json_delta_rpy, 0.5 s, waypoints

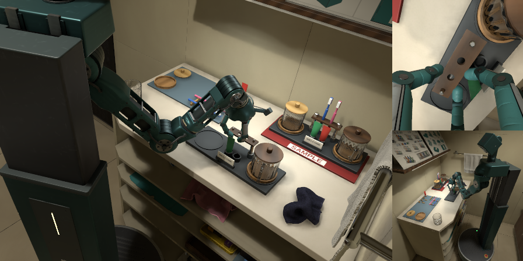R 290 -436 91, 5 -7 -100, -87 49 -8, 35, tips 0 -35 153, 18 11 151, -19 11 150. Base. Camera -616 -427 821, 77 12 -63, 22 -97 8

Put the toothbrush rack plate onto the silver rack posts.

{"arm": {"position": {"x": 0.0, "y": -0.2, "z": 16.2}, "grip": 0.41, "thumb": {"thumb_x": 0.0, "thumb_y": -8.9, "thumb_z": -0.4}, "index": {"index_x": 14.4, "index_y": 8.8, "index_z": 0.9}, "middle": {"middle_x": -14.1, "middle_y": 8.2, "middle_z": 1.4}}}
